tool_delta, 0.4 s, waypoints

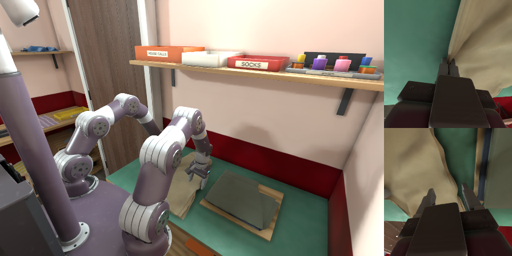R 31 670 733, -13 99 7, 82 15 -55, 67. L -161 695 861, 13 99 -9, 82 -16 -55, 7. Base. Camera 717, 0 43 90, 100 -1 0

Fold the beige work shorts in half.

R500500501500501500503 L500500500500500500499
